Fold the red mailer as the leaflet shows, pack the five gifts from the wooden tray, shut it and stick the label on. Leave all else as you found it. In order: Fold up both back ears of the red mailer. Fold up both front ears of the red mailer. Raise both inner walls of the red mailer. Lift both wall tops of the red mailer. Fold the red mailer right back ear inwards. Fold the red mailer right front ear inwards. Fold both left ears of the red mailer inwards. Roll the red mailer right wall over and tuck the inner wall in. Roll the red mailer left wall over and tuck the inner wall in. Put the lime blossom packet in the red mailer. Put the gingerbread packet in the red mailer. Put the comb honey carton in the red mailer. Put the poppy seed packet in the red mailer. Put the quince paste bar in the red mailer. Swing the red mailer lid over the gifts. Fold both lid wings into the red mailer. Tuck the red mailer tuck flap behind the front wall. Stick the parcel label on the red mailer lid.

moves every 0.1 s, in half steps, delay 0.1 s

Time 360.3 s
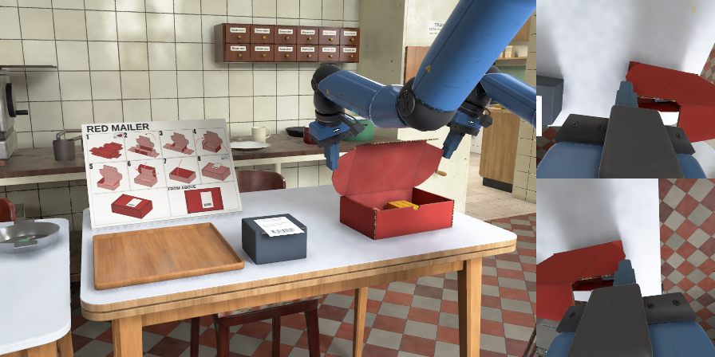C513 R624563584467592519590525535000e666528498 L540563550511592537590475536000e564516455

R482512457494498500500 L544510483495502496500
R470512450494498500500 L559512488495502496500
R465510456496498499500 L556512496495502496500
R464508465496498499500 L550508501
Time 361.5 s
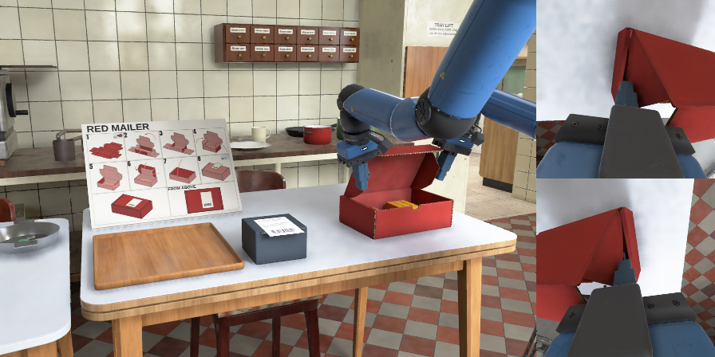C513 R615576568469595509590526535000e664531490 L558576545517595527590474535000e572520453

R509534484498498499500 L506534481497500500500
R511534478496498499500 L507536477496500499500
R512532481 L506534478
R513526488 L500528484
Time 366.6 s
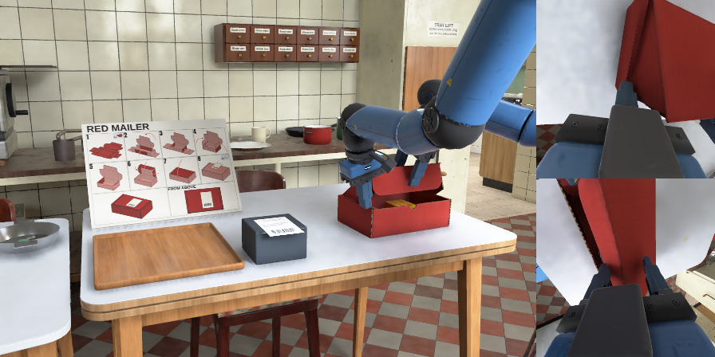C513 R589572556487593535466463587061e654531483 L559585539518595527590473535000e573523448

R497512503
R499520502
R500526497
R501530496
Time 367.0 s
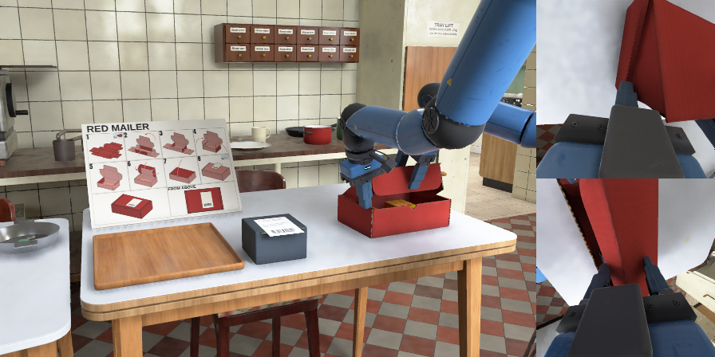C513 R589573556486593535467463587061e655531483 L559585539518595527590473535000e573523448

R501534493
R505534488
R510528477
R513520467
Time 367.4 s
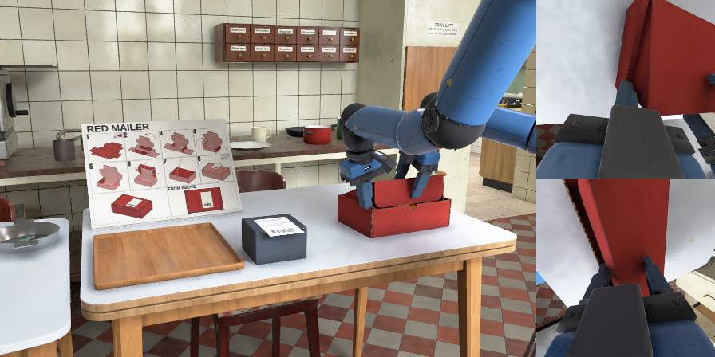C513 R590579554486592536467461586062e657532481 L559585539518595527590473535000e573523448

R513524467
R510530474
R506532481
R502532489
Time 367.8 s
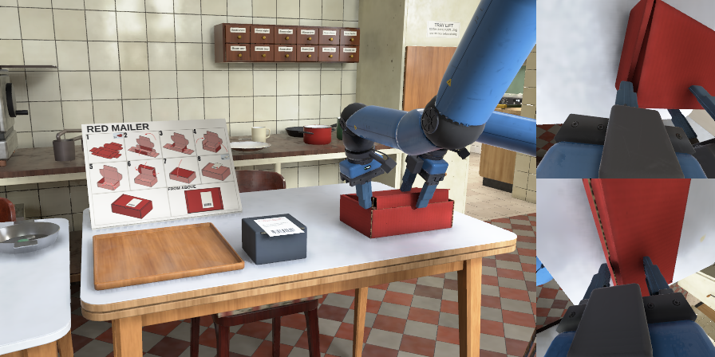C513 R592584548486592536467462586061e661533476 L559585539518595527590473535000e573523448

R501528496
R500522500
R499514502
hold
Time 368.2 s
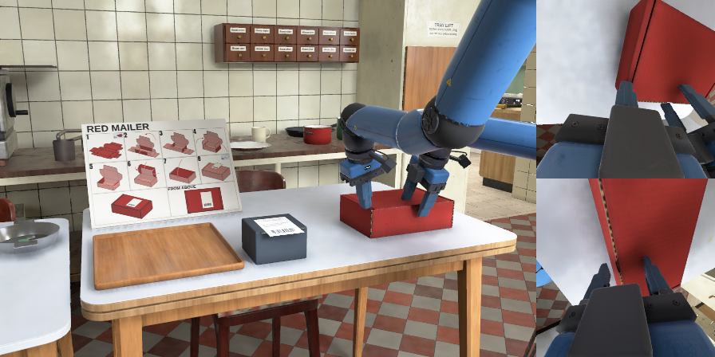C513 R592589547486592536467462586061e662534475 L559585539518595527590473535000e573523448

hold
R500486497498500499460 L489486488499504504528
R501468496498500499460 L476460476499512510500
R507452498500500500460 L461458460506526521500
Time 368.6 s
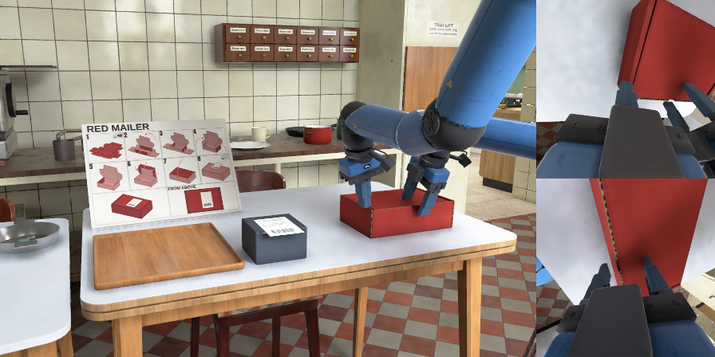C513 R593587546487593535466463586060e662534475 L558583537517595526591475533000e573524446

R516450500497500500500 L450480435509540532500
R528464514496500499468 L447492427510546538500
R539480529496502499500 L447496430510548538500
R542490537496502499500 L445498433510548538500
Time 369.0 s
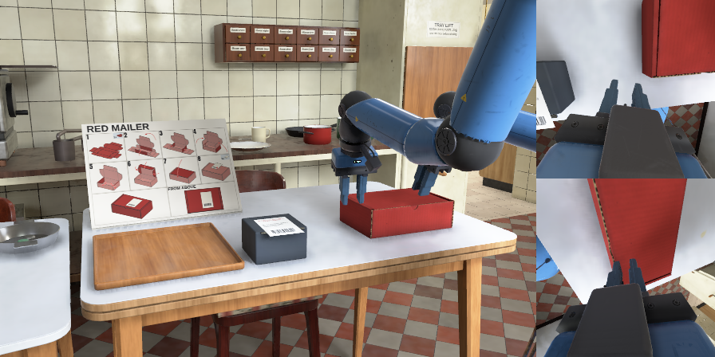C513 R596579547487593533466464587016e663534475 L548578526504596529599493508028e575529434

R544494538495502496500 L445498433510546538500
R544494538495502496500 L447496433510546538500
R543494535494502498500 L447496433510546538500
R543494535494502498500 L449496431510546538500
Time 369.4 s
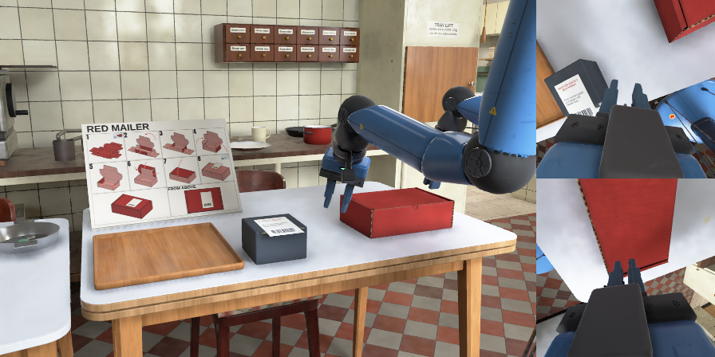C513 R607577557489595529467469589013e664534478 L534577509488591539591526468028e579534418

R545494537496502499500 L450494432508546536500
R545494537496502499500 L449494434508548536500
R542494537494502498500 L450496435510548538500
R542494537495502496500 L450498435511546539500
